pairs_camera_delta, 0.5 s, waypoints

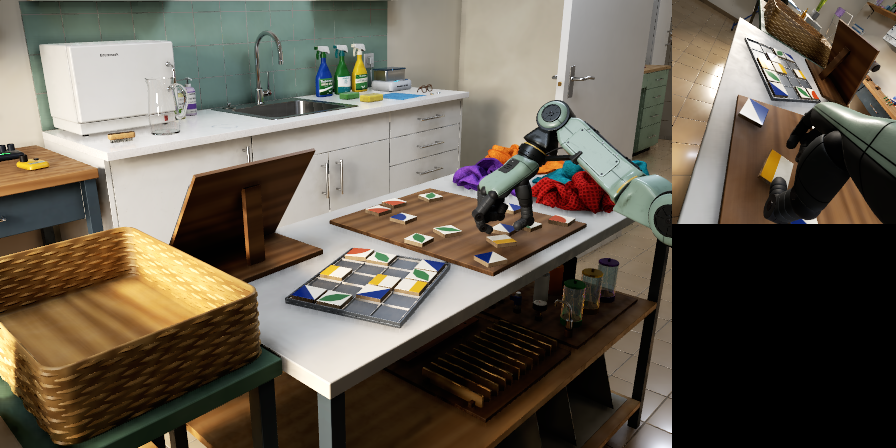R 361 17 1314, 2 95 32, -97 10 -24, 31, tips 21 21 130, 21 91 132, 8 52 89, -13 48 79. Base. Camera 488, -2 -95 -32

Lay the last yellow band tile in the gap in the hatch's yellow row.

position x=+0 y=+23 z=+8 grip=+1 thumb thumb_x=+0 thumb_y=+0 thumb_z=+0 index index_x=+0 index_y=+0 index_z=+0 middle middle_x=+0 middle_y=+0 middle_z=+0 ring ring_x=+0 ring_y=+0 ring_z=+0 | base forward=+0 left=+0 turn_left=+0.0
